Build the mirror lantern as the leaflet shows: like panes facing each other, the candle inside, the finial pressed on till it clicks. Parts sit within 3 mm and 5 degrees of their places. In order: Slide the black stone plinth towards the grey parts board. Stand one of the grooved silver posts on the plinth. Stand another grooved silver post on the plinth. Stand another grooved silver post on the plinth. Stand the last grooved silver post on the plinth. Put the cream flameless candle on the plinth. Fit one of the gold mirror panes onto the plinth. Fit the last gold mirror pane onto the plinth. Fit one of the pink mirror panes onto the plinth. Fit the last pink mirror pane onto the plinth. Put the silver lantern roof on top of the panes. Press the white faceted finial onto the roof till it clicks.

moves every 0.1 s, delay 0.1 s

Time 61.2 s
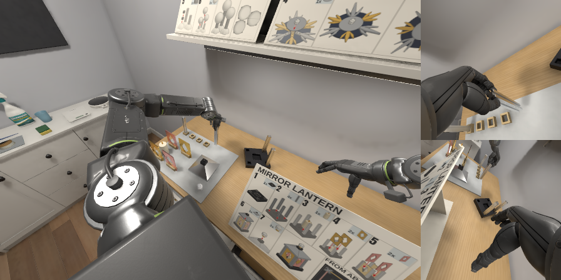C544 R608605312500600499455500589081t513490603i518589604m503590605r489590602l476588586e613549219 L516620402500600500463500407013t513474604i518449605m503448605r489454603l476453592e444553345 E552544

L555498461500490500500e547494514
L555498461500490500500e551495513
L555498461500490500500e556496511
L554497462500490500500e556495507
L553497462500490500500
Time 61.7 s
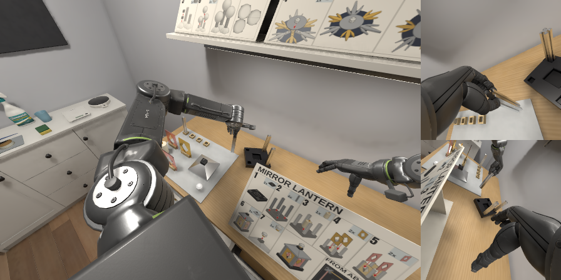C544 R608604312500600500455500589081t513490603i518589604m503590605r489590602l476588586e613549219 L540619386500600500477500403013t513474604i518449605m503448605r489454603l476453592e463550350 E552544

L546499467500491500500
L537500473500493499500
L524506481
L513510489500498499500
L505511495500499500500
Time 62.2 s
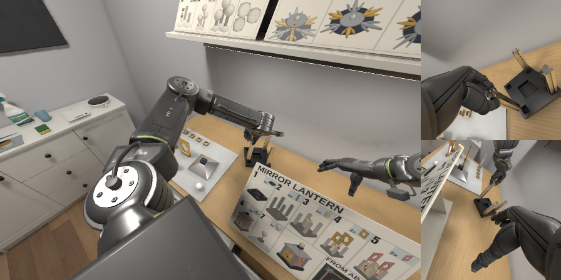C544 R608603312500600500455500589081t513490603i518589604m503590605r489590602l476588586e612548219 L558618374500600500489500401013t513474604i518449605m503448605r489454603l476453592e483549351 E552544

hold
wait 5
L500499499
hold
hold
hold
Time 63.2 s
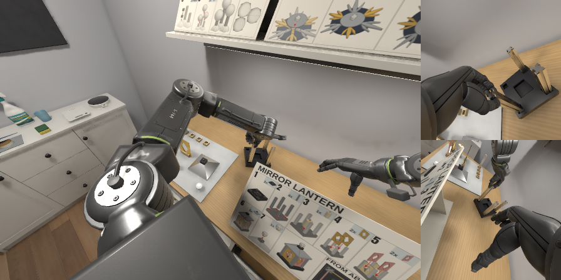C544 R608603312500600500455500589081t513490603i518589604m503590605r489590602l476588586e613548219 L560622373500600500490500400013t513474604i518449605m503448605r489454603l476453592e486550351 E552544

L500500498500498500500
L499501498500497500500e507498499
L499502498500496500500e510495498
L499502499501496500500e511493498
L499502499e507499499
L500501499500498500500e506499499
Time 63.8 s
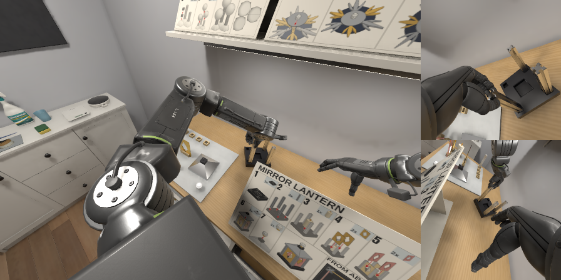C544 R608602312500600499455500589081t513490603i518589604m503590605r489590602l476588586e613548219 L560621373500600500494500400013t513474604i518449605m503448605r489454603l476453592e488548350 E552544

L499502498e503503500
L499502498e503502499
L499501499
L499503499
L500502498501500500500
